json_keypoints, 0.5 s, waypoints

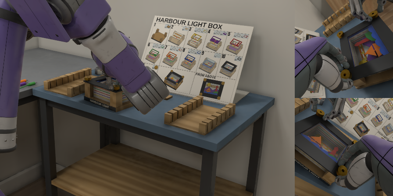R 447 8 91, 0 -1 -100, 100 1 0, 23, tips 17 30 124, 24 66 125, 6 68 126, -10 41 60. L 583 139 91, 1 0 -100, -7 100 0, 24, tips 17 -27 124, 24 -66 125, 6 -67 125, -10 -40 60. Base. Camera -525 -816 503, 77 55 -34, 59 -81 2
{"right": {"points": [447.0, 9.0, 211.0, 425.5, 8.1, 91.0, 468.3, 8.4, 91.0], "thumb": [16.5, 29.6, 124.2], "index": [24.3, 66.4, 125.1], "middle": [6.0, 68.5, 125.7], "ring": [-9.7, 40.5, 60.0]}, "left": {"points": [581.9, 139.1, 211.4, 581.7, 161.4, 91.4, 585.0, 117.1, 91.4], "thumb": [16.6, -27.1, 124.4], "index": [23.8, -65.9, 124.8], "middle": [6.5, -67.2, 125.0], "ring": [-9.7, -40.4, 60.1]}, "base": [0.0, 0.0, 0.000]}

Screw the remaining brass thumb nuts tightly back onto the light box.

{"right": {"points": [447.6, 9.5, 210.5, 430.4, -8.7, 90.8, 463.8, 25.9, 90.3], "thumb": [16.0, 25.9, 124.2], "index": [23.4, 68.9, 125.1], "middle": [6.0, 68.5, 124.7], "ring": [-9.7, 40.5, 64.6]}, "left": {"points": [582.1, 138.1, 211.4, 563.8, 154.8, 91.3, 601.5, 122.5, 91.4], "thumb": [16.2, -23.8, 123.9], "index": [23.8, -69.0, 124.8], "middle": [6.5, -69.2, 125.0], "ring": [-9.7, -40.4, 64.7]}, "base": [0.0, 0.1, 0.000]}
